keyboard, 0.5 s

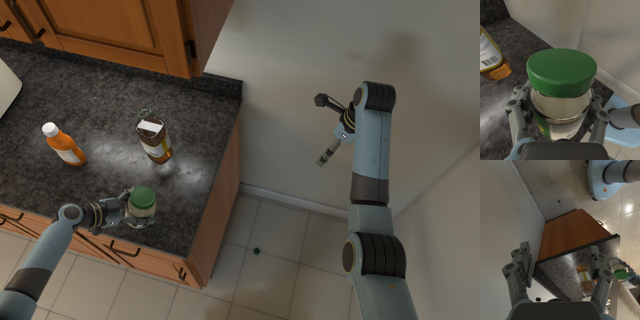R 235 818 468, -17 98 5, -59 -6 -80, 94. L -285 1032 389, 72 58 38, 46 1 -89, 83. Camera 2039, 0 88 47, 100 0 0

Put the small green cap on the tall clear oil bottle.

L> a22 f14 s16 i8 q4 l15 x19
